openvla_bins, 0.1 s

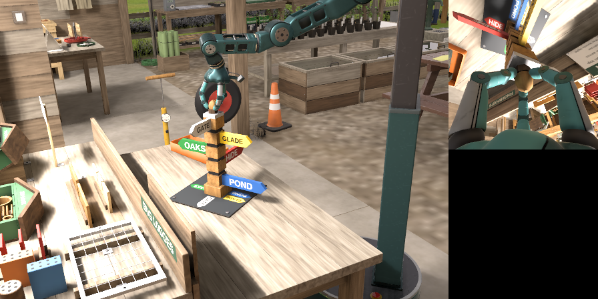R -41 -168 1788, -13 96 25, -63 12 -77, 27, tips 0 -22 151, 18 10 150, -20 12 152. Base. Camera 892, -5 -93 -38

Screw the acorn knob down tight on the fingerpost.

128 128 128 127 126 127 21 128 118 134 140 135 136 114 137 138 128 128 128
